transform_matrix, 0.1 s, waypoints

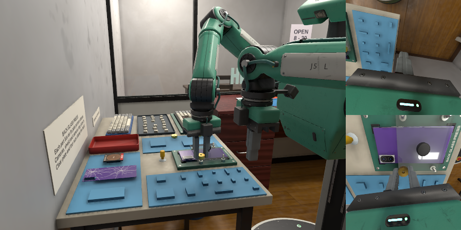R 513 47 45, 0 0 -100, -98 -19 0, 22. L 447 258 137, 1 0 -100, -2 100 0, 0. Base. Camera 692 735 377, -12 -95 -27, -99 13 -1
right matrix: 0.188 -0.982 0.001 0.513 -0.982 -0.188 -0.002 0.047 0.002 -0.001 -1.000 0.045; gripper: 0.022
left matrix: -1.000 -0.024 0.006 0.447 -0.024 1.000 0.002 0.258 -0.006 0.001 -1.000 0.137; gripper: 0.000
base: 0.000 0.000 0.000

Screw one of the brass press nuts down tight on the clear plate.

right matrix: 0.192 -0.981 0.003 0.514 -0.981 -0.192 -0.001 0.046 0.001 -0.002 -1.000 0.045; gripper: 0.026
left matrix: -1.000 -0.020 0.002 0.447 -0.020 1.000 -0.003 0.257 -0.002 -0.003 -1.000 0.137
